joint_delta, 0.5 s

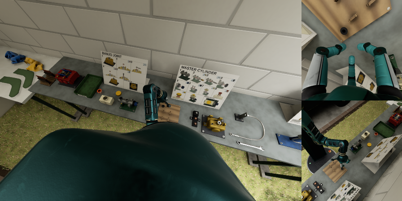R joints -30 13 104 -41 -101 -105, 461 136 93, 13 7 -99, -55 83 -2, 35, tips 0 -26 153, 22 13 153, -22 13 153. Torso joints 774. Base. Camera 89 28 801, 44 21 -87, 43 -90 0

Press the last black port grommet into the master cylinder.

R559549377500494490499t500500500i500500500m500500500 B500500500
